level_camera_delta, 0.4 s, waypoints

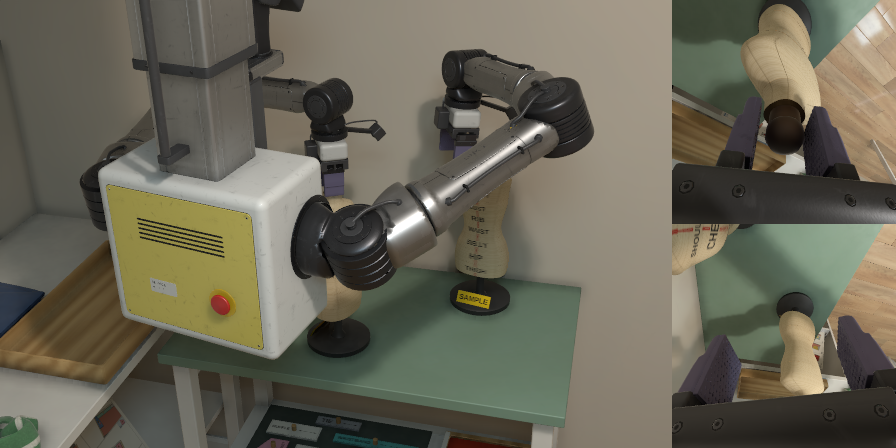R 208 717 1653, -10 99 -1, 15 0 -99, 86. L -38 757 1615, 0 100 0, 19 0 -98, 39. Base. Camera 1126, -2 46 89, 100 4 0

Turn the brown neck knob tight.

R500500500 L500500500500393500500
